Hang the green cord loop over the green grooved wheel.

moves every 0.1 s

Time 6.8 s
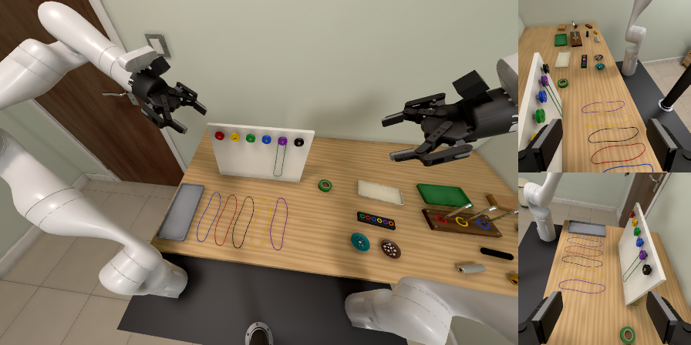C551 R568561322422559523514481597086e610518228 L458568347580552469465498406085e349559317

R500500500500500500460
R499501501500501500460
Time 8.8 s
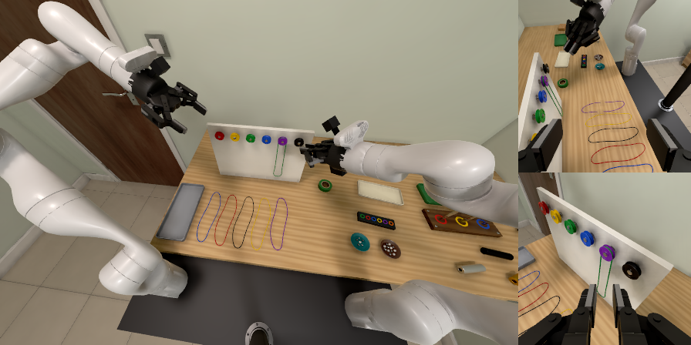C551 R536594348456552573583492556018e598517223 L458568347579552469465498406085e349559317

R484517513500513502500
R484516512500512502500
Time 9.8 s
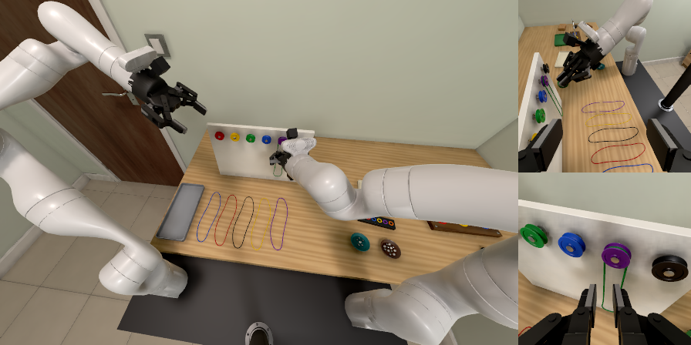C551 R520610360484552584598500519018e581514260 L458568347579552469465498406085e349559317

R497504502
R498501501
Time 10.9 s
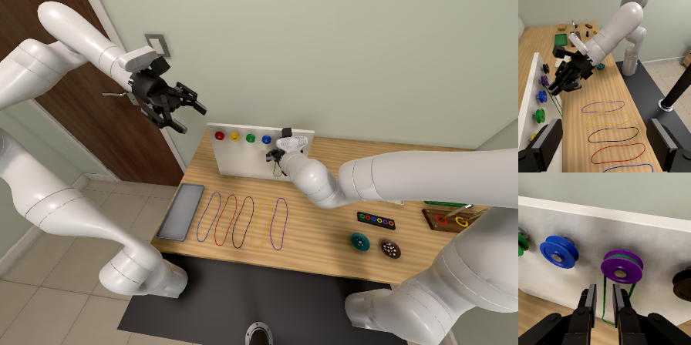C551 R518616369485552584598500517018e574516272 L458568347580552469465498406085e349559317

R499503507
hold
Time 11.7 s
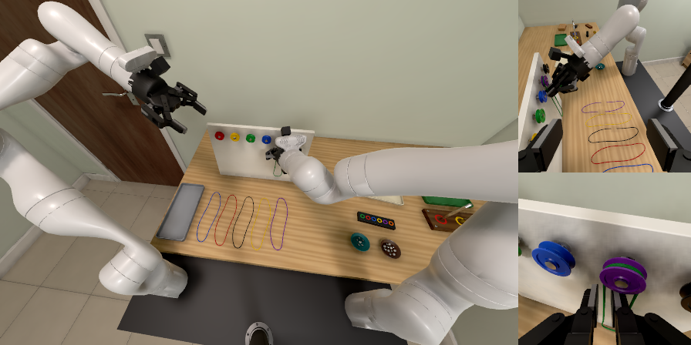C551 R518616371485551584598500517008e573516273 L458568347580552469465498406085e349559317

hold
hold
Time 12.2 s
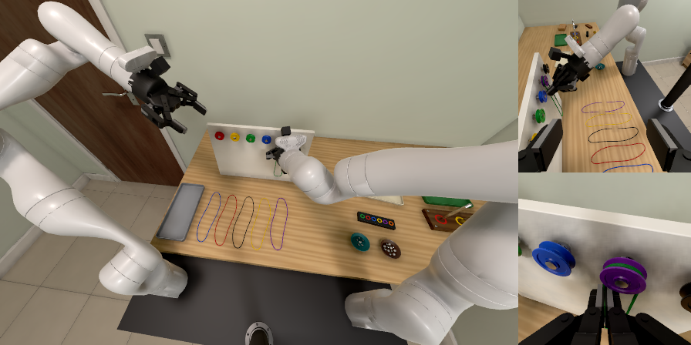C551 R518616371485551584598500517001e573516273 L458568347580552469465498406085e349559317

R499499498500501501500
R497497496
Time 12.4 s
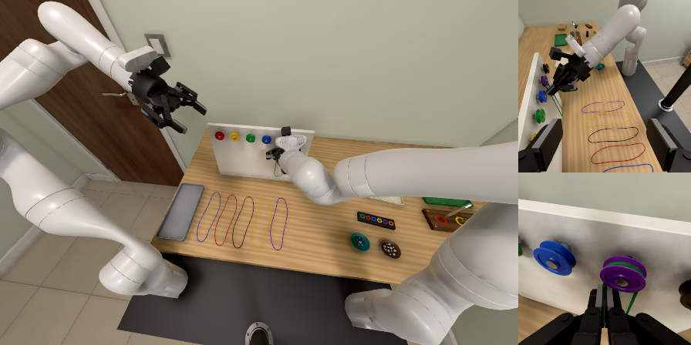C551 R518616371485551584599501517001e573516273 L458568347580552469465498406085e349559317

R496496495499501502500
R497494495499501503500
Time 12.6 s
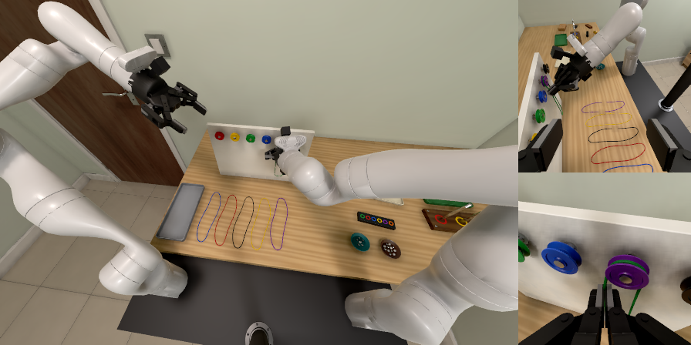C551 R517615369485552584599503516001e573516272 L458568347580552469465498406085e349559317

R498492495498502505500
R497488493497503507500
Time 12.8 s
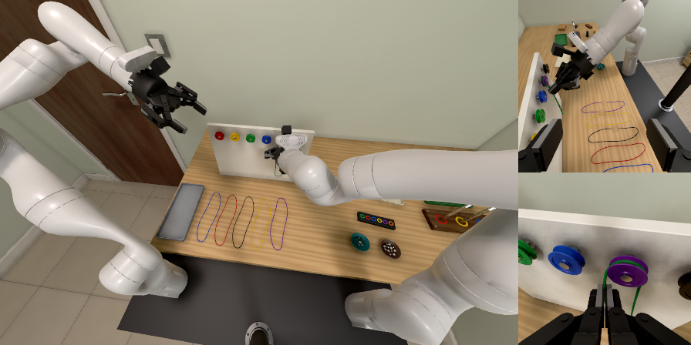C551 R516613368484553584599508514001e574516270 L458568347580552469465498406085e349559317

R498485494496504508500
R499483494496505510500
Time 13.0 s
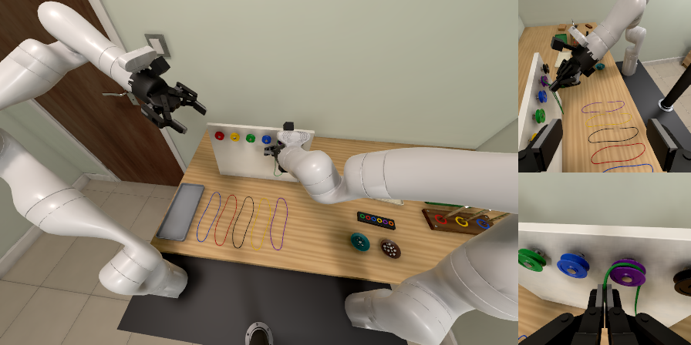C551 R516609367483554583598515510001e576515266 L458568347580552469465498406085e349559317

R502483495495505512500
R505481496494506514500
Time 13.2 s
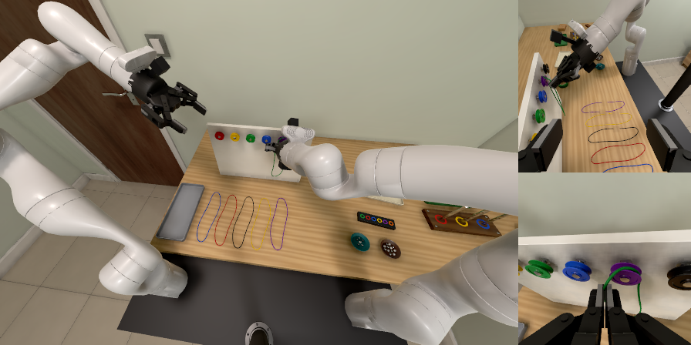C551 R516605365481555581597525506001e579514262 L458568347580552469465498406085e349559317

R508481497494507515500
R508484496494506515500
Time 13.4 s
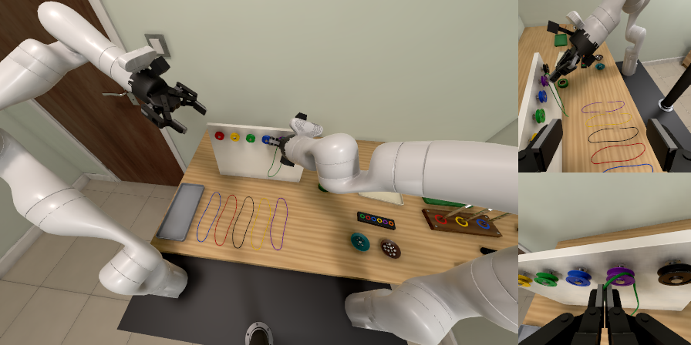C551 R518601365479556580593536499001e583513257 L458568347580552469465498406085e349559317

R509485496494505514500
R511488495494506513500
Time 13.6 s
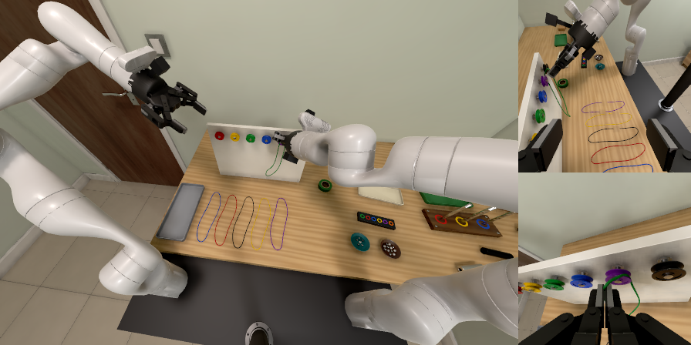C551 R521598364476558578589546493001e586513252 L458568347580552469465498406085e349559317

R511490494494506513500
R508493493494505513500
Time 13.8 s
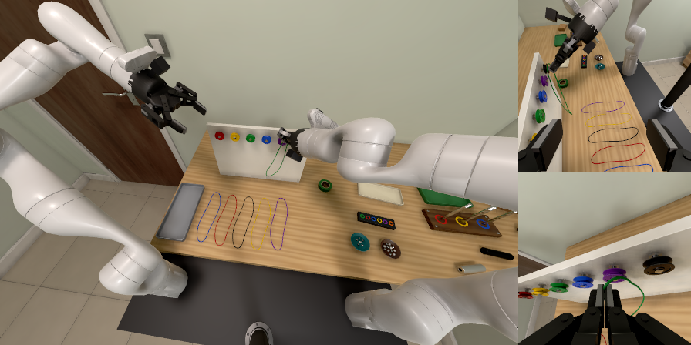C551 R523596362474558577583554487001e588513248 L458568347580552469465498406085e349559317

R506493492495506514500
R502495491495506514500
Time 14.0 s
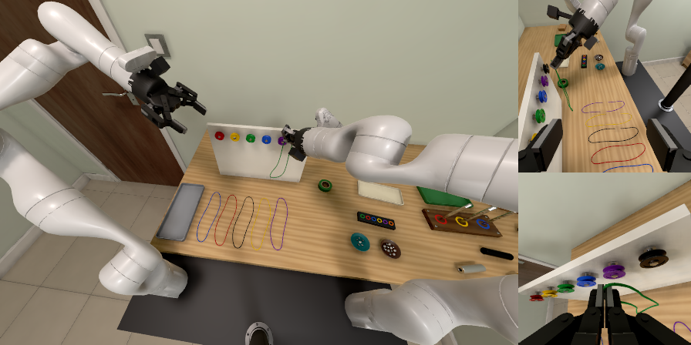C551 R524594360471558576576563481001e589513244 L458568347580552469465498406085e349559317

R497497492494506513500
R490499495495505512500
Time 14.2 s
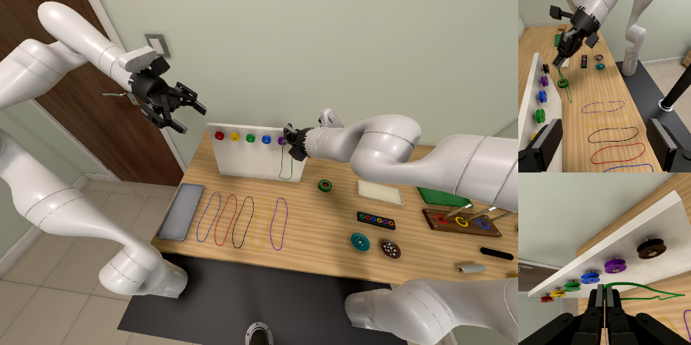C551 R523594359468559575568569475001e590513242 L458568347580552469465498406085e349559317

R482499498496504511500
R477500501496504509500
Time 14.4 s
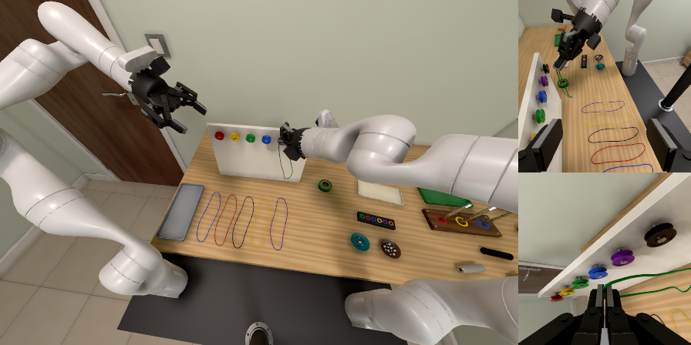C551 R518594358466558574561573471001e590513243 L458568347579552469465498406085e349559317

R473500506496503508500
R470501509497503507500
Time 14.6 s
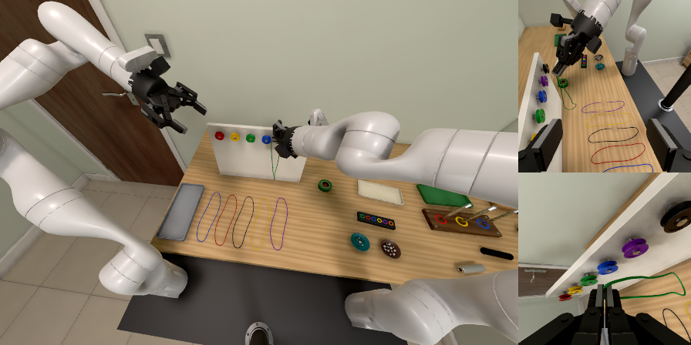C551 R512593360464558573556576467001e588513247 L458568347579552469465498406085e349559317

R469501512498503506500
R468500513498502505500
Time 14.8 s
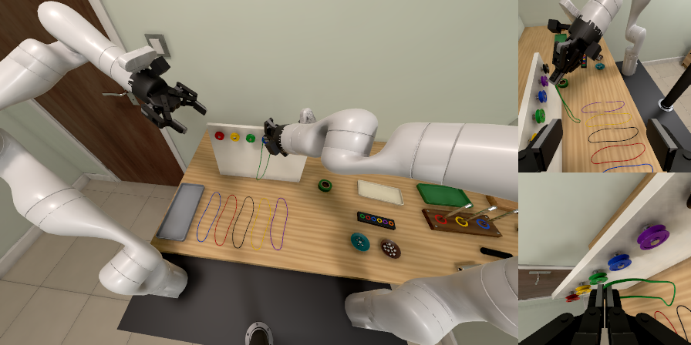C551 R505594363463558573552578465001e585513253 L458568347579552469465498406085e349559317

R472500512499501504500
R478500510499501503500
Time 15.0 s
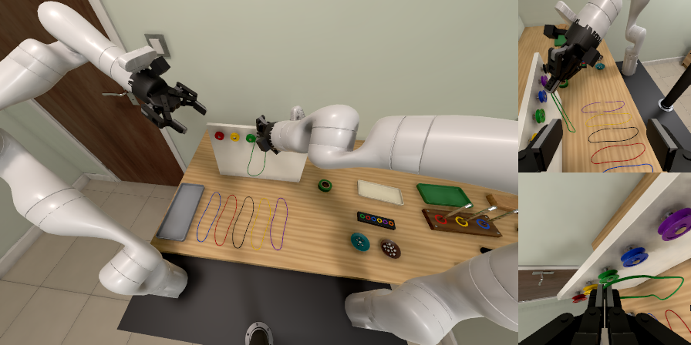C551 R499594365462558573550579464001e582513258 L458568347579552469465498406085e349559317

R482501508499501502500e487502513
R488500507500501502500
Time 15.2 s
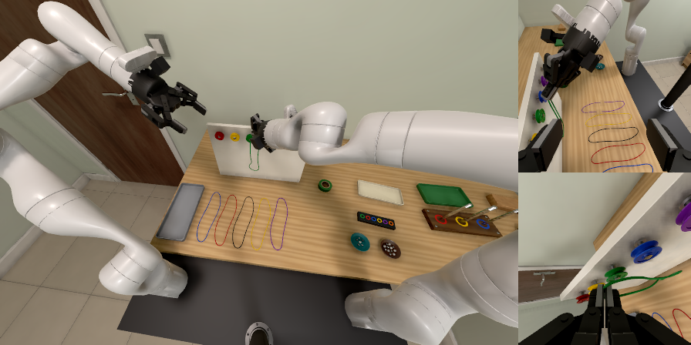C551 R496594367462558572548579462001e580514262 L458568347579552469465498406085e349559317

R492500504
R496499503
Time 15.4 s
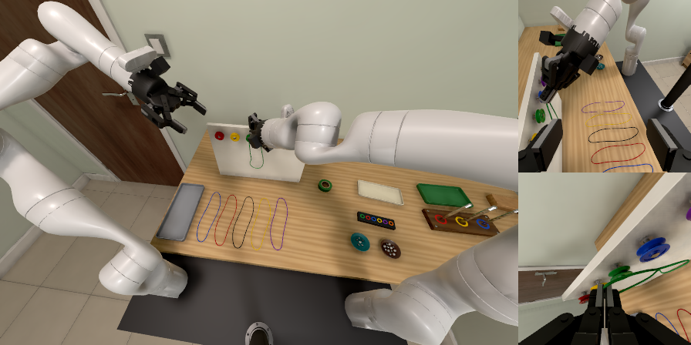C551 R494594368462557573548579462001e578514263 L458568347579552469465498406085e349559317

hold
R499500500
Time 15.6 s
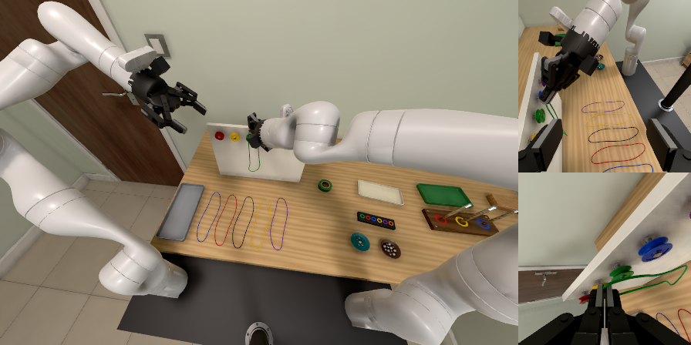C551 R494594368462557573548579463001e578514263 L458568347579552469465498406085e349559317

hold
hold
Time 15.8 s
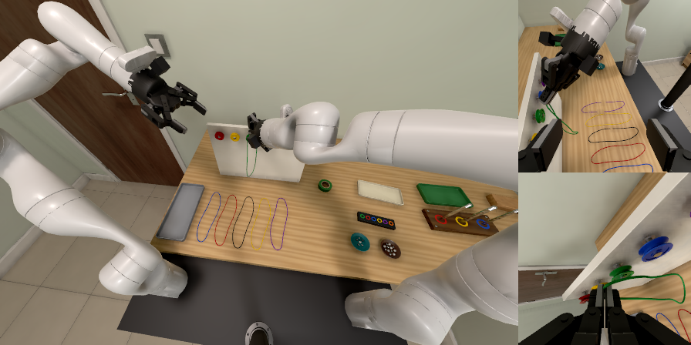C551 R494594368462557573548580463001e578514263 L458568347580552469465498406085e349559317

hold
hold
